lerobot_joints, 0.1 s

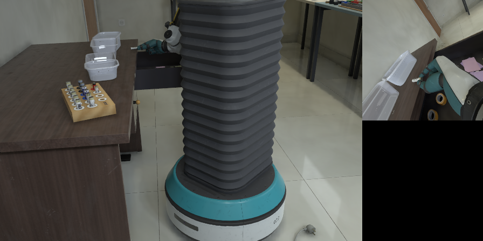R joints -57 31 102 119 82 42, -2 -545 746, 73 -65 -20, -67 -74 -2, 0, tips 15 36 124, 16 56 125, 7 44 65, -9 41 57, -21 41 52. Torso joints 343. Base. Camera 1106 797 1141, -65 -63 -42, -68 73 -3
{"j1.pos": -56.9, "j2.pos": 30.8, "j3.pos": 101.7, "j4.pos": 118.9, "j5.pos": 81.5, "j6.pos": 41.7, "grip.pos": 0, "thumb_x.pos": 15.0, "thumb_y.pos": 35.5, "thumb_z.pos": 123.7, "index_x.pos": 16.1, "index_y.pos": 55.8, "index_z.pos": 125.2, "middle_x.pos": 6.5, "middle_y.pos": 44.0, "middle_z.pos": 64.8, "ring_x.pos": -9.5, "ring_y.pos": 40.7, "ring_z.pos": 57.1, "little_x.pos": -21.4, "little_y.pos": 40.7, "little_z.pos": 51.8, "t1.pos": 343.3, "forward.pos": 0.0, "left.pos": 0.0, "turn_left.pos": 0.0}

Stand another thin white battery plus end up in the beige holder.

{"j1.pos": -59.8, "j2.pos": 30.6, "j3.pos": 105.2, "j4.pos": 109.9, "j5.pos": 80.3, "j6.pos": 42.1, "grip.pos": 0, "thumb_x.pos": 16.5, "thumb_y.pos": 45.9, "thumb_z.pos": 120.5, "index_x.pos": 17.8, "index_y.pos": 45.7, "index_z.pos": 121.6, "middle_x.pos": 6.5, "middle_y.pos": 43.9, "middle_z.pos": 63.5, "ring_x.pos": -10.4, "ring_y.pos": 41.5, "ring_z.pos": 56.6, "little_x.pos": -21.1, "little_y.pos": 40.8, "little_z.pos": 51.3, "t1.pos": 343.4, "forward.pos": -0.1, "left.pos": 0.1, "turn_left.pos": 0.0}
